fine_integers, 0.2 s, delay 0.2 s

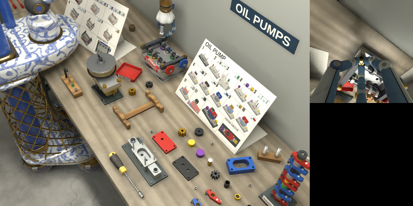R 594 -224 117, 0 1 -100, 9 -100 -1, 8, tips 0 -13 146, 11 7 146, -10 6 147. Base. Camera -246 -1434 1236, 36 56 -74, 84 -54 1
59423,-22373,11693,-31304,-1364,6,826,0,-1270,14580,1057,659,14611,-967,571,14680,0,0,0

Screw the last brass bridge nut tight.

59372,-22280,11933,-29670,-10119,53,1414,0,-1676,14502,1299,749,14534,-1254,739,14642,21,6,0
